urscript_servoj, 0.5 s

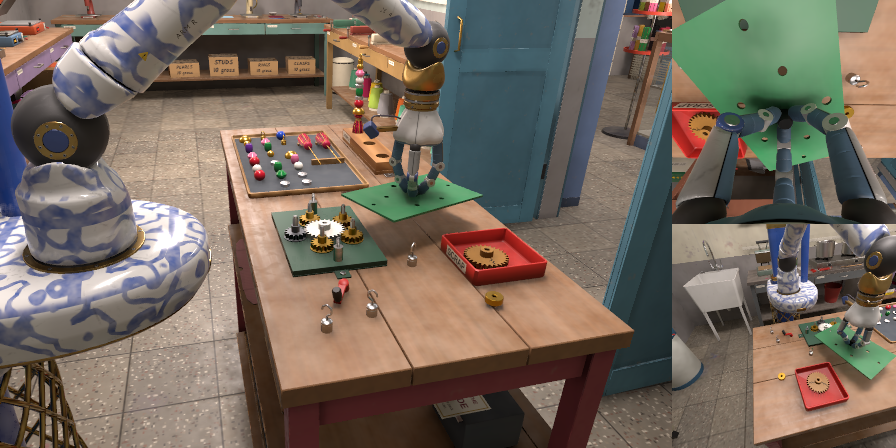R joints -2 44 13 78 -9 59 -44, 605 98 936, 0 1 -100, 49 87 1, 11, tips 0 -12 145, 12 7 146, -12 7 146. Torso joints 544. Base. Camera 219 -740 1300, 25 87 -44, 96 -27 2
servoj([-0.0336, 0.7636, 0.2233, 1.3647, -0.1656, 1.0249, -0.7743])
rq_move(235)
set_thumb([0.000, -0.012, 0.145])
set_index([0.012, 0.007, 0.146])
set_middle([-0.012, 0.007, 0.146])
set_torso([0.544])
set_base([0.000, 0.000, 0.0000])

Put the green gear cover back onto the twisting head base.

servoj([0.1191, 0.5261, 0.4138, 1.8140, -0.2594, 0.8502, -1.3595])
rq_move(212)
set_thumb([0.000, 0.012, 0.128])
set_index([-0.021, -0.012, 0.117])
set_middle([0.021, -0.012, 0.118])
set_base([0.000, 0.000, 0.0001])
